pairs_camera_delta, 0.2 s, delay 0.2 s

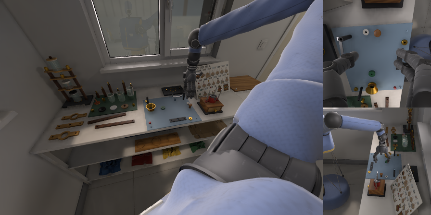R 195 -117 820, 0 76 65, 10 65 -75, 90, tips 0 -57 177, 15 56 178, -15 55 178. Base. Camera 628, 0 -75 -66

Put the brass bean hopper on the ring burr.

position x=-97 y=+24 z=+14 rotation rx=+0.2 ry=+1.5 rz=+1.9 grip=+1 thumb thumb_x=+0 thumb_y=+0 thumb_z=+0 index index_x=+0 index_y=+0 index_z=+0 middle middle_x=+0 middle_y=+0 middle_z=+0 | base forward=+0 left=+0 turn_left=+0.0
